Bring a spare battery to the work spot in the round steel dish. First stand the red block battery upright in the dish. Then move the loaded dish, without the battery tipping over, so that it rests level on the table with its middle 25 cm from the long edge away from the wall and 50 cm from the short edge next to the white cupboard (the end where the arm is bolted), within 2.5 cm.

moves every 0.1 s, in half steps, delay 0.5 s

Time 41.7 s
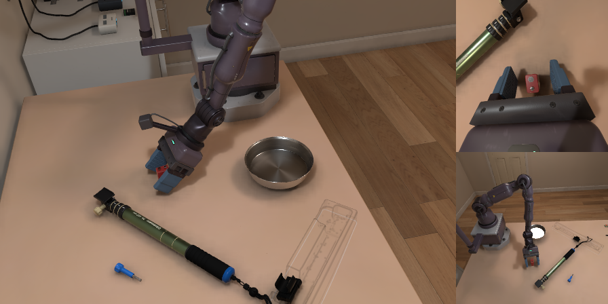C541 R454679427435571473462500593060e515576444

hold
hold
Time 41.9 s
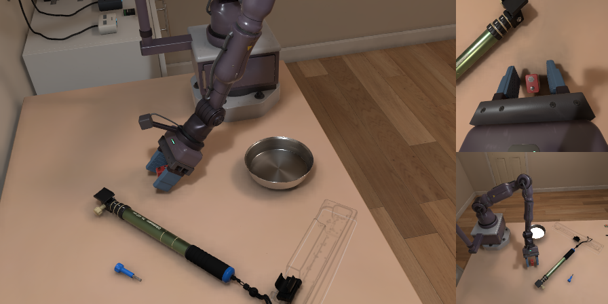C541 R454679426435571473461500592028e514575444

R500486500500494500500
R500466498500490500500e499468516
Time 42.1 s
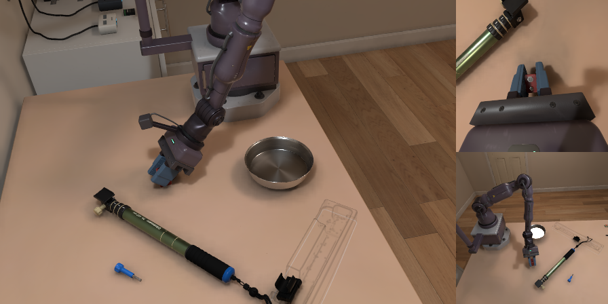C541 R454679427435571473462500593017e515575444

R506440498500482500500
R516422497500474500500
R540430500500470502500
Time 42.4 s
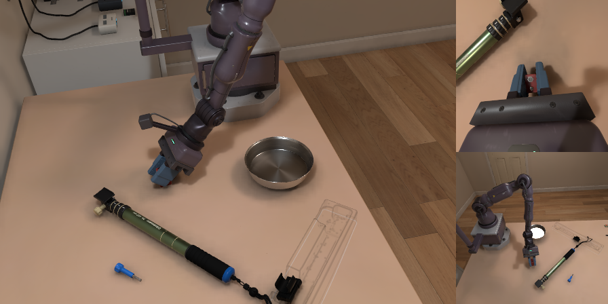C541 R454679426435571473462500593017e515575444

R572456504500466502500
R596480505500466500500
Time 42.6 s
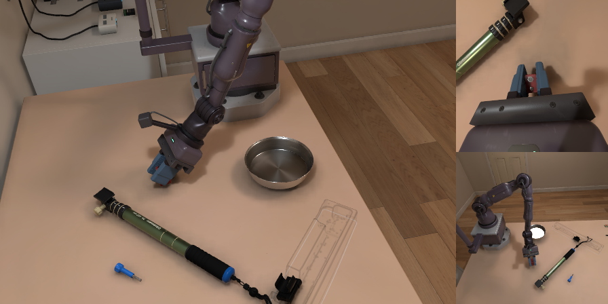C541 R454676426436571471459500591017e514572446

R606494506500468500500e550484533
R610500506500468500500e556492531
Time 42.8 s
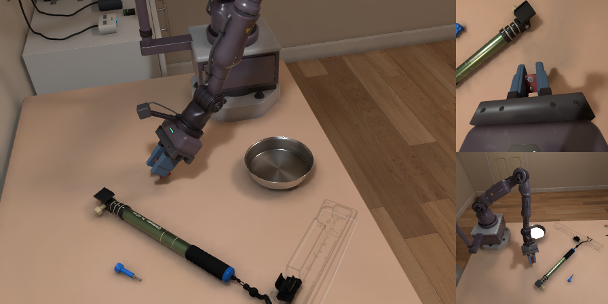C541 R456668426439571465450500587017e513564451

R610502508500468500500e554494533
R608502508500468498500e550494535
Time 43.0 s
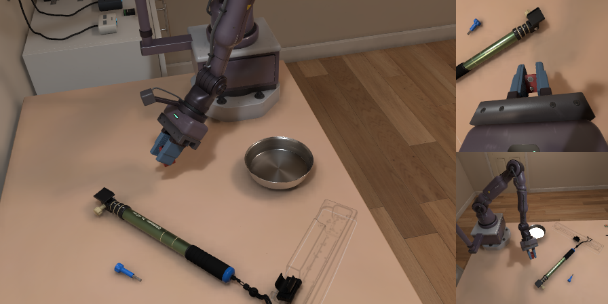C541 R463662427443571458440500580017e515558456

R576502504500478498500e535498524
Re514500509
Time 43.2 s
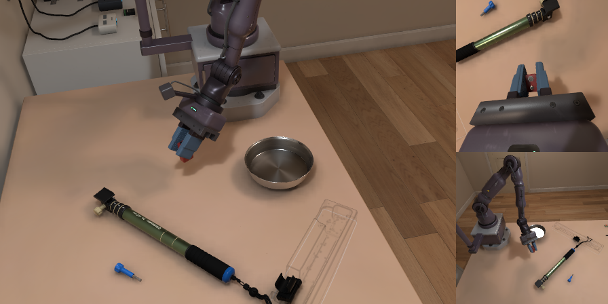C541 R474661427449571451431500572017e520555460

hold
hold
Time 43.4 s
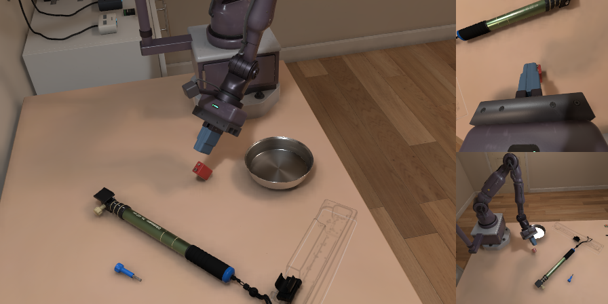C541 R486662428455570445423500564000e526555463

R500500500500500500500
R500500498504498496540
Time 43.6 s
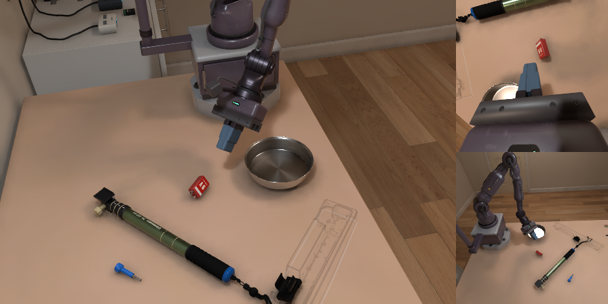C541 R495662429460571441417500556000e530554467

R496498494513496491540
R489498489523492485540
